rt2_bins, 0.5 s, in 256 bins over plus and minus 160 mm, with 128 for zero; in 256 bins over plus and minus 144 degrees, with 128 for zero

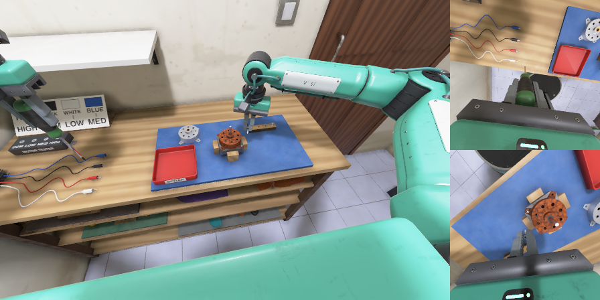R 563 -177 138, 0 1 -100, 40 92 0, 8. L 492 348 302, 0 0 -100, -2 -100 0, 29. Base. Head -10 50. Camera 130 -13 548, 63 -11 -77, -17 -98 0

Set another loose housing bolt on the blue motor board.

0 189 74 96 128 128 145 255 128 128 128 128 128 128 255 128 128 128 128 128
